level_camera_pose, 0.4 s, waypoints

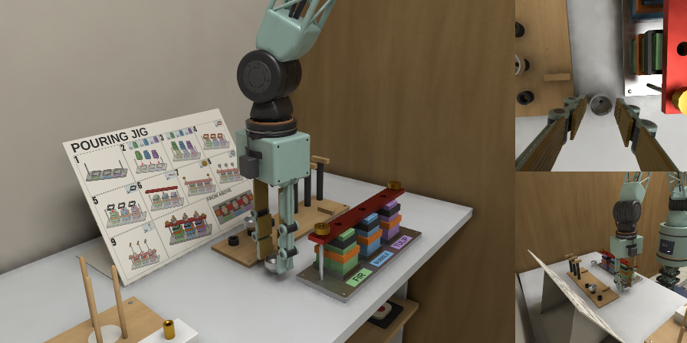R 19 408 700, 0 100 0, 58 0 -82, 51. Camera 456, -1 32 95, 100 3 0
R505602425500600500558500418051

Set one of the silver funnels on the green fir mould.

R505603425500600500558500418033
